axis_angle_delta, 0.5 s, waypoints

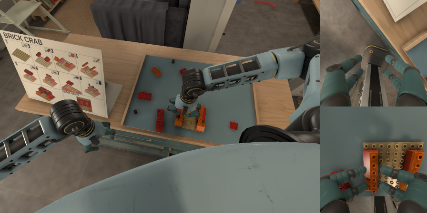R 334 -203 865, 2 1 -100, -55 -84 -2, 23, tips 19 -20 109, 19 19 109, -19 19 109, -19 -19 109. L 317 146 897, 0 0 -100, 32 -95 0, 49, tips 18 33 131, 19 -33 131, -19 -33 131, -19 33 131. Base. Head -19 63. Camera 113 -21 1446, 43 -15 -89, -33 -95 0

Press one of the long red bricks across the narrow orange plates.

right position: 3.1 2.3 4.2; rotation: 0.07 0.09 -0.99 19.4; gripper: 2.6; thumb: 0.0 -0.1 0.0; index: 0.0 0.2 0.0; middle: 0.0 0.2 0.0; ring: 0.0 -0.2 0.0
left position: 0.0 0.0 0.0; gripper: 5.0; thumb: 0.0 0.0 0.0; index: 0.0 0.0 -0.1; middle: 0.0 -0.1 0.0; ring: 0.0 0.1 0.0
base: 0.0 0.0 0.0
